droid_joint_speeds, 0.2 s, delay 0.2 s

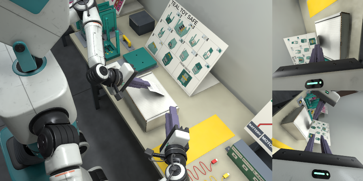R joints -37 69 35 118 -39 44 -143, 436 -266 993, 54 81 -21, 37 -1 93, 26. L joints 104 -3 -100 113 -128 95 24, 452 -79 953, 77 -5 -64, -64 5 -77, 0. Torso joints 300. Base. Camera 57 -634 1770, 33 53 -78, 85 -52 1

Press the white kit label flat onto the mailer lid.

[1.28, 0.15, -1.44, -0.27, 0.15, -0.12, -0.23, 0.80, -0.06, -0.05, -0.07, 0.05, -0.06, 0.03, 0.11, 1.00, 0.000, 0.000, 0.000, 0.00]
